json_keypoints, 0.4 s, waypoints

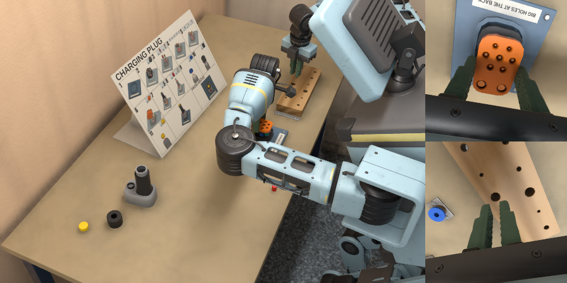R 479 -296 88, -1 -1 -100, -98 19 1, 11. L 475 -14 77, -1 1 -100, -13 99 1, 50. Base. Camera 42 989 1091, 36 -60 -71, -86 -52 0
{"right": {"points": [480.0, -294.8, 208.0, 494.4, -298.5, 87.9, 463.7, -292.6, 88.1]}, "left": {"points": [475.6, -15.0, 197.1, 470.3, 21.1, 77.5, 479.5, -48.6, 76.7]}, "base": [0.0, 0.0, 0.000]}

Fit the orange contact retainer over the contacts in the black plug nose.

{"right": {"points": [479.7, -294.9, 207.9, 494.4, -298.5, 87.9, 463.7, -292.6, 88.0]}, "left": {"points": [475.6, -15.1, 189.4, 471.0, 16.2, 69.7, 478.9, -43.9, 69.0]}}
